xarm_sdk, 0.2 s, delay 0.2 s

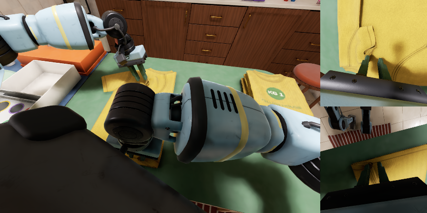R 273 157 28, -4 10 -99, -34 93 10, 22. L 536 343 37, 11 -29 -95, -34 89 -31, 25. Base. Head 32 52. Camera 203 40 402, 52 33 -79, 53 -85 0
right.set_servo_cartesian([272.7, 157.4, 27.9, 174.0, -0.2, -159.8])
right.set_gripper_position(173)
left.set_servo_cartesian([536.2, 342.9, 37.2, -162.0, 0.1, -159.2])
left.set_gripper_position(194)
base.move(0.0, 0.0, 0.0)
head.move(32.0, 51.9)

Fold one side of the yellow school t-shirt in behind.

right.set_servo_cartesian([276.2, 155.4, 58.2, 170.2, -0.1, -159.8])
right.set_gripper_position(281)
left.set_servo_cartesian([530.9, 354.5, 81.7, -174.9, 0.0, -159.2])
left.set_gripper_position(310)
base.move(-0.1, 0.0, 0.0)
head.move(31.9, 51.9)
